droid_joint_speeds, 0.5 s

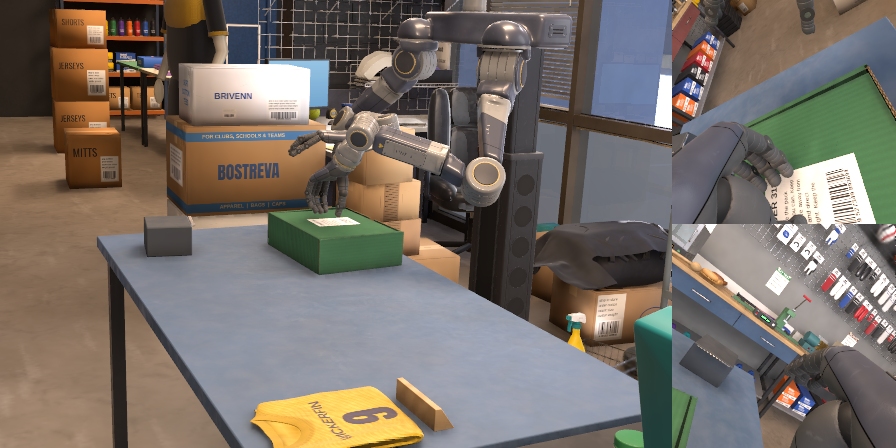R joints 59 45 -130 126 -41 -93 88, 427 -135 996, 59 -11 -80, 79 -15 60, 96, tips 15 -12 123, 21 106 124, 4 106 125, -12 107 122, -28 104 102. L joints 41 39 -71 95 58 -74 -34, 449 47 915, 0 0 -100, -32 95 0, 36, tips 15 -22 124, 21 -73 126, 4 -72 125, -13 -73 122, -27 -75 109. Torso joints 647. Base. Camera 1347 1957 1385, -42 -88 -23, -91 42 3

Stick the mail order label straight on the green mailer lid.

[0.23, 0.22, 0.35, 0.01, 0.53, 0.29, -0.15, 0.00, 0.000, 0.000, 0.000, 0.000, 0.000, 0.000, 0.000, 0.000, 0.000, 0.000, 0.000, 0.000, 0.000, 0.000, 0.000, 0.05, -0.06, -0.04, 0.01, -0.04, 0.02, -0.03, 0.63, 0.000, 0.000, 0.000, 0.000, 0.000, 0.000, 0.000, 0.000, 0.000, 0.000, 0.000, 0.000, 0.000, 0.000, 0.000, 0.000, 0.000, 0.000, 0.000]
